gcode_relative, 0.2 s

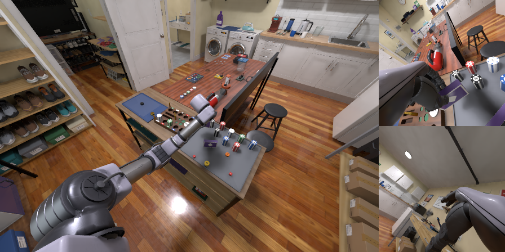R 317 -250 189, 88 0 -47, 47 0 88, 96, tips 15 -12 123, 26 105 124, 5 106 125, -16 106 122, -40 102 103. L 576 513 185, 0 0 -100, -76 -65 0, 13, tips 15 -33 124, 22 -61 125, 5 -61 125, -12 -42 56, -28 -39 51. Base. Head 59 48. Camera 200 68 759, 34 57 -75, 86 -51 0

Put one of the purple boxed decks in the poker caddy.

T2 G91 G1 X-3.2 Y52.2 Z8.3 A0.2 B-0.1 C4.6 S0.0
